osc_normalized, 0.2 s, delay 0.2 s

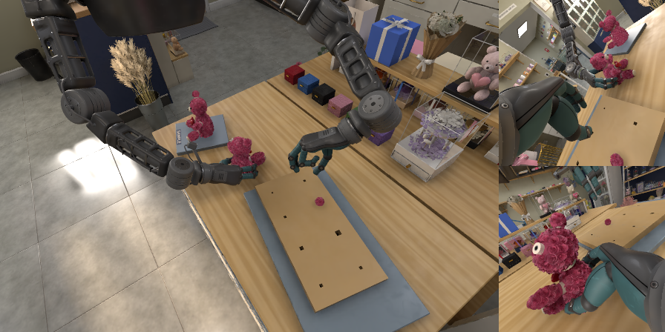R 358 198 37, -67 46 -58, 57 82 0, 74, tips 19 1 124, 25 89 126, 6 92 125, -10 43 55. L 507 369 162, 20 -27 -94, 29 93 -20, 37, tips 15 -21 124, 24 -73 125, 6 -72 125, -10 -40 66. Base. Camera 929 211 729, -63 1 -78, 13 99 -9

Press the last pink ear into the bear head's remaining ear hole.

[0.000, 0.000, 0.000, 0.000, 0.000, 0.000, -0.23, 0.010, 0.000, 0.000, -0.007, -0.004, -0.004, 0.000, 0.000, 0.000, 0.000, 0.000, 0.000, 0.063, 0.058, -0.161, 0.077, -0.057, 0.006, 0.24, 0.000, 0.000, 0.000, 0.000, 0.000, 0.000, 0.000, 0.000, 0.000, 0.000, 0.000, 0.000, 0.000, 0.000, 0.000]
